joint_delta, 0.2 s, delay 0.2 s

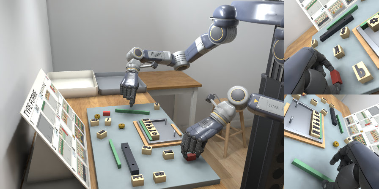R joints 61 54 -74 83 88 -72 -56, 505 -205 73, 5 12 -99, 38 91 13, 23, tips 15 20 124, 15 74 126, 7 43 74, -10 40 66, -22 39 59. L joints 91 45 -124 127 -1 -70 57, 397 200 42, 14 1 -99, -99 -9 -14, 17, tips 15 -25 125, 15 -70 125, 7 -43 74, -10 -40 66, -22 -39 60. Torso joints 587. Base. Camera 756 858 518, -25 -90 -35, -97 26 3

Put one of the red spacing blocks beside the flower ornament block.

R500500500500500500500499t500500500i500500500m500500500r500500500l500500500 L493501516512513485492484t501486497i502514497m500500495r500500495l501499495 B500500500
